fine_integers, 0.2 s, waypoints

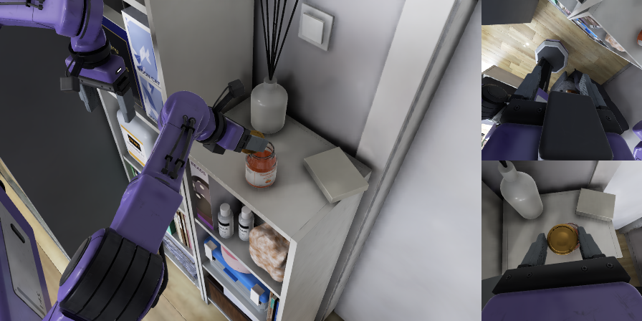R 616 49 134, 71 11 -70, 27 -95 13, 60. L 371 191 212, 0 0 -100, 64 -77 0, 78. Camera 311 -475 772, 31 57 -76, 88 -48 0
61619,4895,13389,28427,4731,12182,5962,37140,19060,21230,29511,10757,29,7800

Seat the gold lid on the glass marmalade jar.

63159,3640,12628,27871,4848,12587,4963,37137,19058,21228,29511,10759,26,7800
